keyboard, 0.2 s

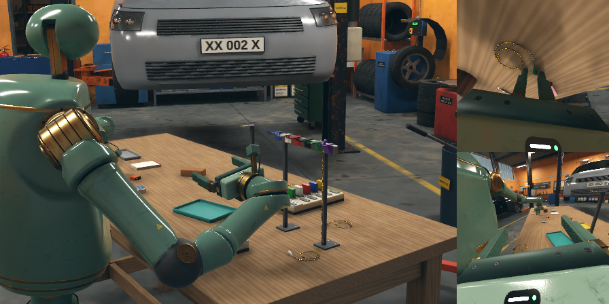R -38 367 1378, -59 -10 80, 80 -17 57, 110. L -540 580 2144, -32 92 22, -53 3 -85, 21. Base. Camera 595, -1 23 97, 100 2 0

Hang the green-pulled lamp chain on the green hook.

L> d1 r2 x21
